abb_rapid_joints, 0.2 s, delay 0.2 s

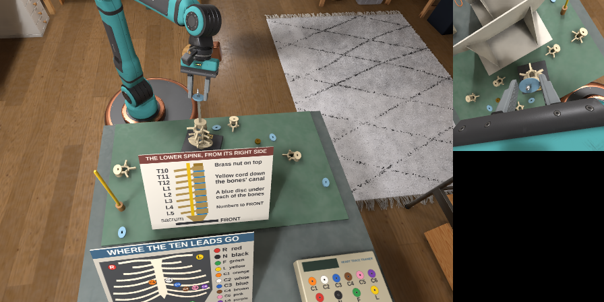R joints -84 -3 90 -22 80 -121, 207 594 330, 39 19 -90, 43 -90 0, 40. Base. Camera 672 1024 989, -45 -29 -84, -60 80 4
MoveAbsJ [-83.9,-3.4,90.1,-21.9,80.0,-120.5], vmax, fine, tool0;
g_MoveTo 40.1;
Set_base [0.0,0.0,0.0];

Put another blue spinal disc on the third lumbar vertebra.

MoveAbsJ [-84.0,-4.2,98.8,-22.7,72.2,-117.1], vmax, fine, tool0;
g_MoveTo 35.6;
Set_base [0.1,0.2,0.0];
